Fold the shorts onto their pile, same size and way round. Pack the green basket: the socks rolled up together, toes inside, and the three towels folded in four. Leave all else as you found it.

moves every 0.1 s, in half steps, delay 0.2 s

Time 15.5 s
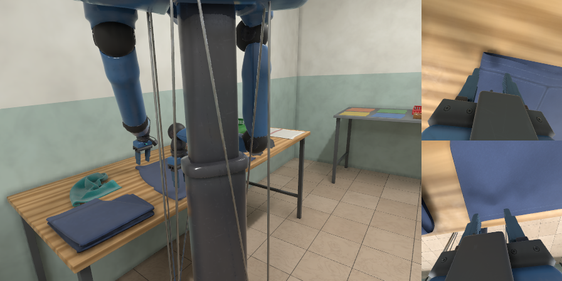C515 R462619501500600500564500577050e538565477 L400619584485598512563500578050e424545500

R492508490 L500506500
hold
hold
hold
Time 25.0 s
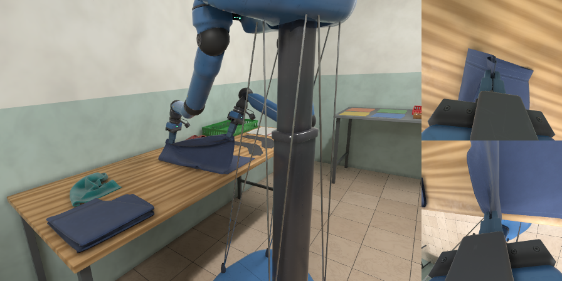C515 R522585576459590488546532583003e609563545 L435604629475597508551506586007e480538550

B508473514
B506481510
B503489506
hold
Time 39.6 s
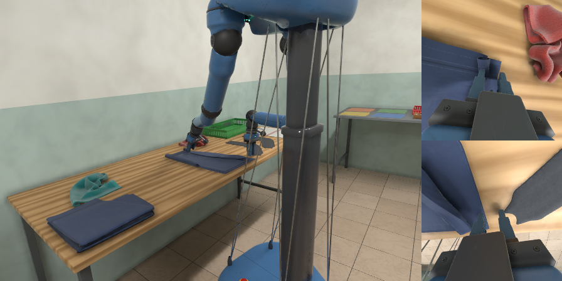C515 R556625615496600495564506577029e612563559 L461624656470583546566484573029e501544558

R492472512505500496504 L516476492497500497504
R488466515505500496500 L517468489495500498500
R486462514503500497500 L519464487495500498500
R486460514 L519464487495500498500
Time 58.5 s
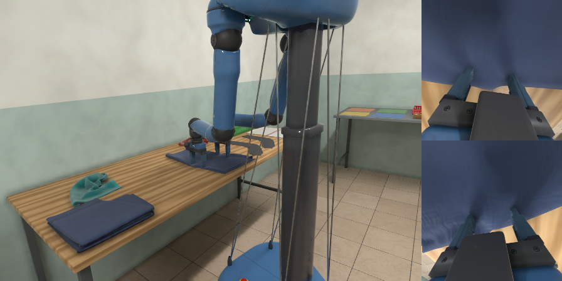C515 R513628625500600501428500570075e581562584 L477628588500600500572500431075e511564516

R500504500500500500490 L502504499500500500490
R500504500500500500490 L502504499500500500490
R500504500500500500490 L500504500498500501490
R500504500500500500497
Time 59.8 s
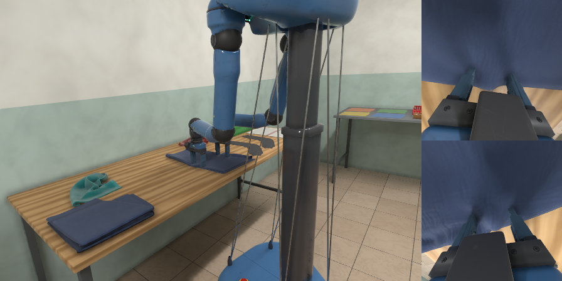C515 R513628625500600500428499569068e581562584 L477628588500600501572501431063e512564516

R500504500499500498495 L500504500497500499494
R500504500500500500490
R502504499500500500490 L501504497500500500500
R502504499500500500490 L501504497500500500490
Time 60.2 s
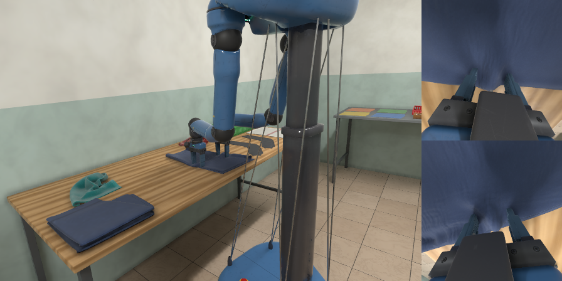C515 R513628625500600500428500569061e581562584 L477628588500600500572500431059e511564516

hold
R500504500500500500503 L499504498500500500510
hold
hold
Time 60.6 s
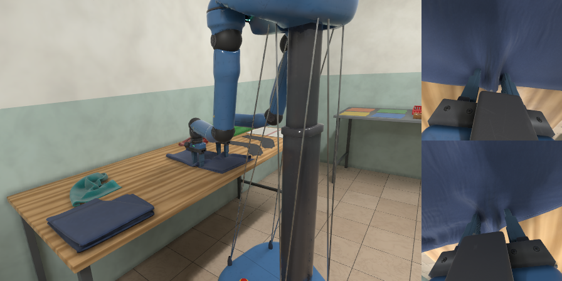C515 R513628625500600500428500569052e581562584 L477628588500600501572501431045e512564516

hold
hold
R500504500500500500490 L502504499497500499490
R500504500500500500490 L502504499497500499490
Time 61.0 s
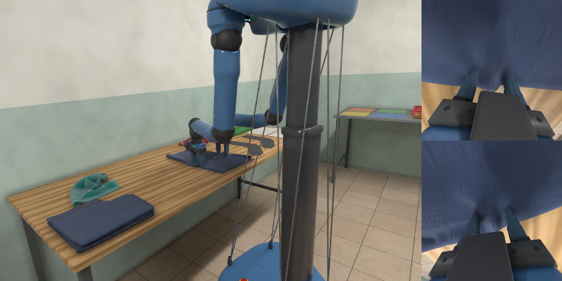C515 R513628625500600500428500569054e581562584 L477628588500600501572501431055e512564516

R502504499500500500490 L499504498500500500490
hold
R502504499499500498503
hold
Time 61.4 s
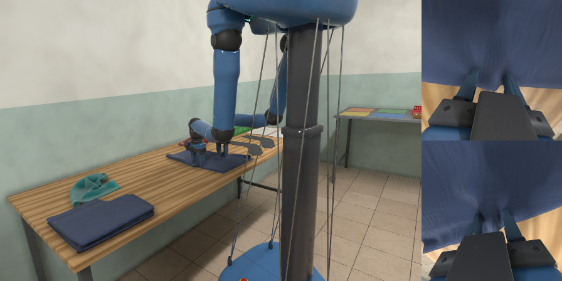C515 R513628625500600501428499569044e581562584 L477628588500600501572501431051e511564516

L502504499497500499503
R500504500500500500490 L502504499497500499494
R500504500500500500490 L499504498500500500490
R502504499500500500490 L499504498500500500490
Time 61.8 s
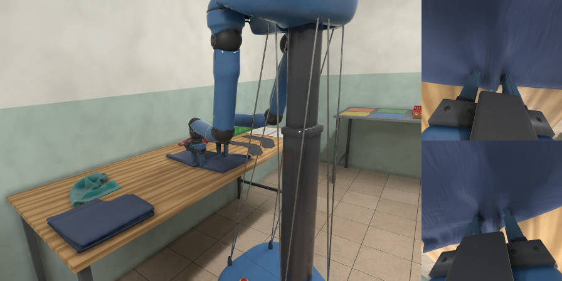C515 R513628625500600500428500569047e581562584 L477628588500600500572500431048e511564516

R502504499500500500496 L500504500500500500490
R500504500500500500503
L501504497499500498503
R500504500499500498490 L501504497499500498494
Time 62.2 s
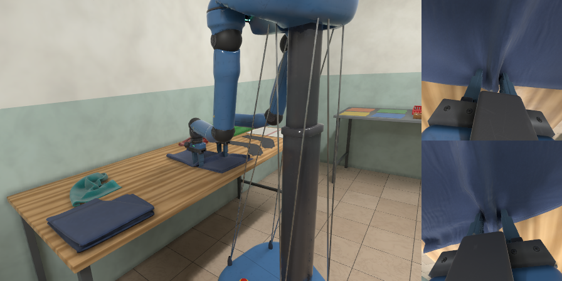C515 R513628625500600501428499569041e581562584 L477628588500600501572501431038e511564516

R502504499499500498490
R502504499500500500490
L501504497498500501490
R501504502500500500503 L500504500498500501490
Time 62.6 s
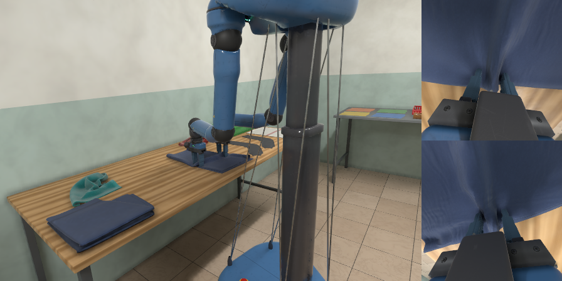C515 R513628625500600500428500569031e581562584 L477628588500600501572500431041e511564516

L500504500500500500503
hold
hold
R500504500500500500490 L499504498497500499490
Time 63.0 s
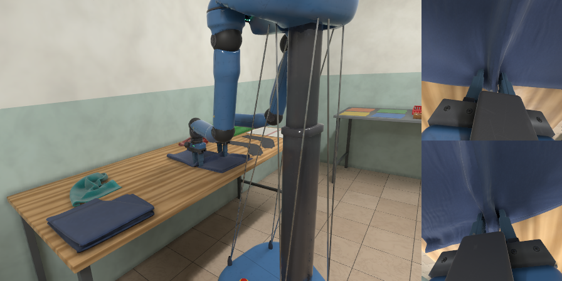C515 R513628625500600500428500569034e581562584 L477628588500600501572501431034e512564516

R500504500500500500490 L499504498497500499490
R500504500500500500490 L499504498500500500490
hold
L501504497
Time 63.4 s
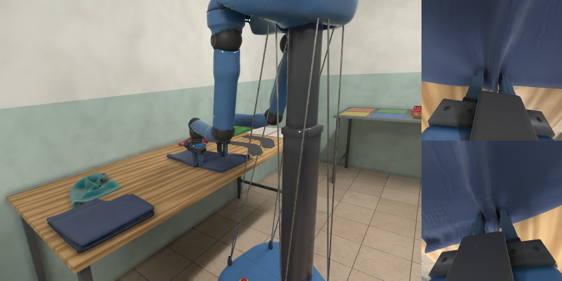C515 R513628625500600500428499569033e581562584 L477628588500600500572500431028e511564516

R502506499
R502506499499500498494 L501504497497500499494
hold
R502506499500500500494
L500504500500500500500
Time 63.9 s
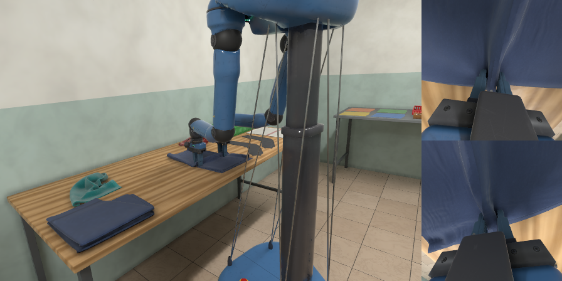C515 R513627625500600500428500569023e581562584 L477628588500600500572500431024e511564516

R502506499500500500490 L500504500500500500492
R502508499499500498490
R503508501499500498493 L499504498499500498493
R503508501
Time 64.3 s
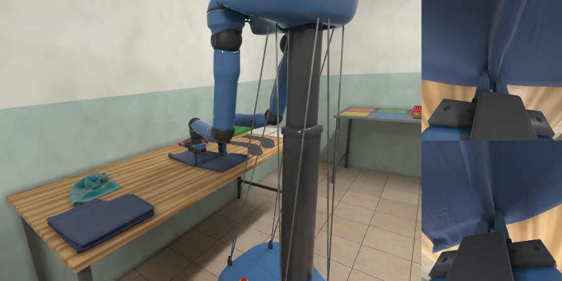C515 R513627625499600501428499569015e581562584 L477628588500600500572501431015e511564516

hold
R502508499499500498494 L500504500498500501495
R502508499499500498494 L500504500498500501495
hold
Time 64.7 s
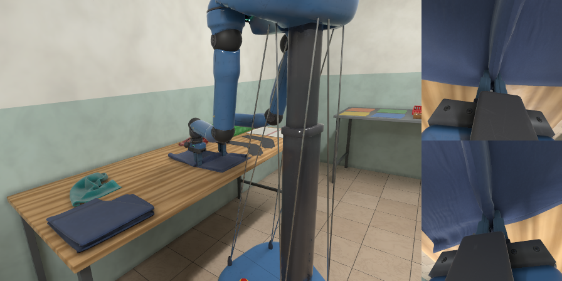C515 R513627625499600500428499569011e581562584 L477627588500600500572500431010e511564516

hold
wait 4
R503504501 L500500500
R503492501e500484500 L500488500e501484497
R502474499e500466500 L500472500e501466497
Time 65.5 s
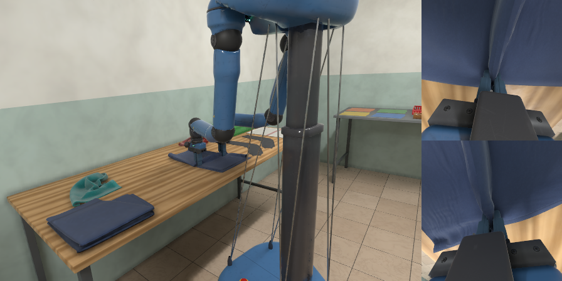C515 R513627625500600500428499569011e581562584 L477627588500600500572500431010e511564516

R502458499e500458500 L498456501e500458500
R502450499e502460499 L499448498e499460498
R502454499e500460500 L501454497e501460497
R502458499e500458500 L502460499e500460500
